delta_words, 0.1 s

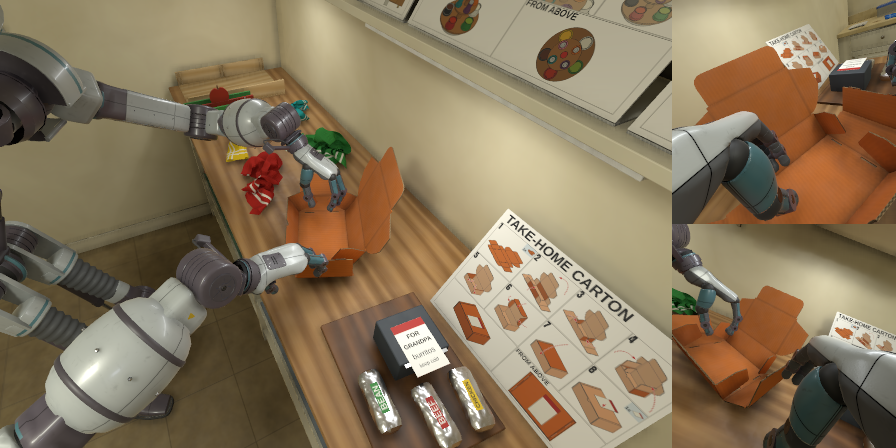R -86 671 503, 12 94 31, 87 -25 42, 83, tips 21 7 153, 30 110 155, 6 111 154. L -30 703 795, 2 98 -22, -97 7 23, 37, tips 21 -29 153, 30 -86 155, 6 -87 154. Base. Camera 1659, 1 70 71, 100 -2 0

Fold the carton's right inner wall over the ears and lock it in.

R left 6 down 5 tipaway 1 cw 4 open 1t500500500i500499500m500500500 L right 2 up 5 away 3 cw 4 open 1t500501500i500502500m500501500 B500500500
